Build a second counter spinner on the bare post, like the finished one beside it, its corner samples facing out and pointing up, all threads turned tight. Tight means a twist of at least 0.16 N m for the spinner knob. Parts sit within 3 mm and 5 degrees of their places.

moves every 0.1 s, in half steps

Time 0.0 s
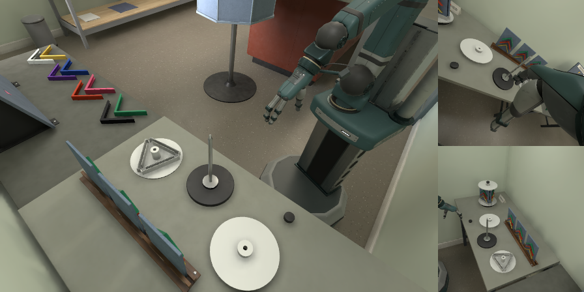C549 R554618387500600499414500449096t515488623i521606624m504606625e648537449

hold
R500496500
R500488500e500488500
R500476500e498472499
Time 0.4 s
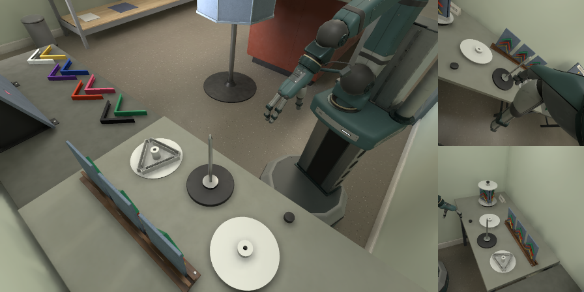C549 R554616387500600499414500449096t515488623i521606624m504606625e648536449

R500464500e498460499
R500454500e500458500
R500446500e504458502
R500448500e504460502
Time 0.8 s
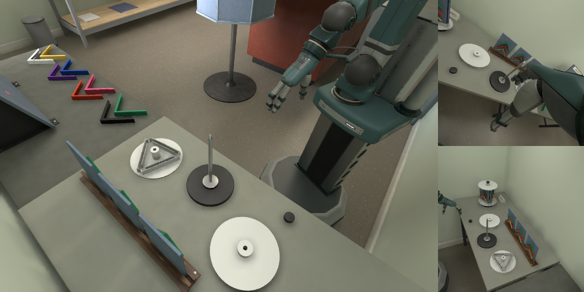C549 R554605387500600499414500449096t515488623i521606624m504606625e649527449

R500460500e500460500
R500464500e498460499
R500462500e500460500
R499458502e500460500
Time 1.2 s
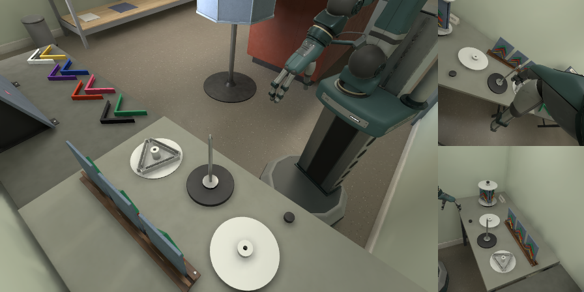C549 R554597387500600499414500449096t515488623i521606624m504606625e649518449

R499458502e500460500
R500460500e500460500
R500462500e500460500
R500462500e500460500
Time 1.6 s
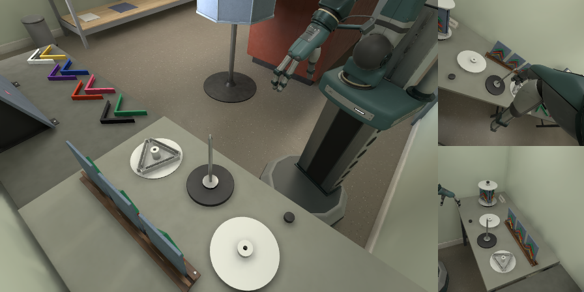C549 R554587387500600499414500449096t515488623i521606624m504606625e649509449

R500462500e500460500
R500462500e500460500
R500460500e500460500
R500464500e498460499
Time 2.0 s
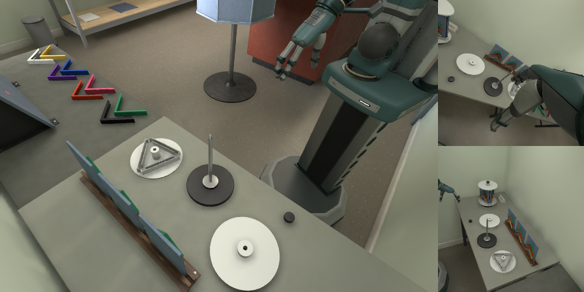C549 R554579387500600499414500449096t515488623i521606624m504606625e649501449

R500474500e496460498
R500486500e496472498
hold
R500498500
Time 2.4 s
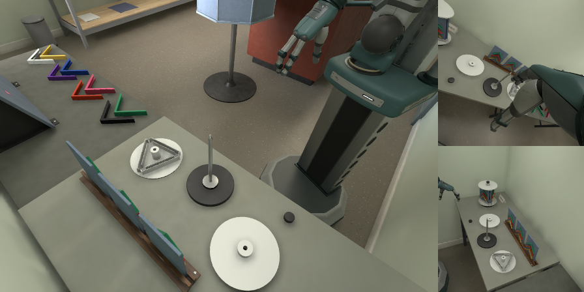C549 R554576387500600499414500449096t515488623i521606624m504606625e648495449

hold
hold
hold
R481500494497504501500t500510501i500490501m500489500
R460502487494510499500t500512501i500488501m500488500
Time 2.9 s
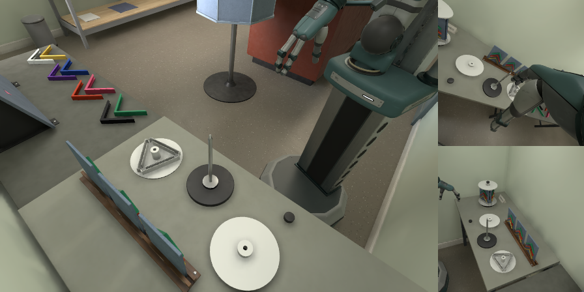C549 R553576386500600499414499450096t515490624i521603625m504604625e647495448

R435506479489518500500t500512501i500486501m500488500
R413508474485522500500t500512500i500489500m500488500
R403512473484524502500t500512500i500489500m500488500
R397518476482526501500t500505500i500498500m500499500
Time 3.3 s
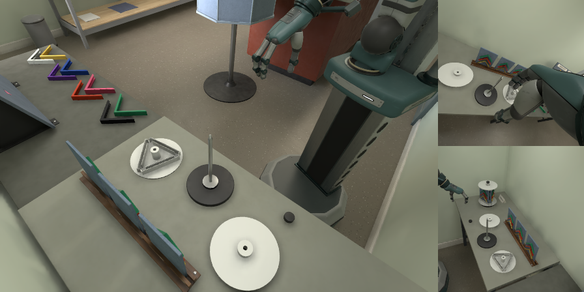C549 R536578380500599489407496464067t515506624i521587626m504588625e633493439

R397524477482526501500t501517499i500490499m500495499
R397528482481524503500t500504500i500497500m500498500
R397534486481524503500t501517498i500488499m500491499
R400538490481524503500t499495500i500502500m500498500
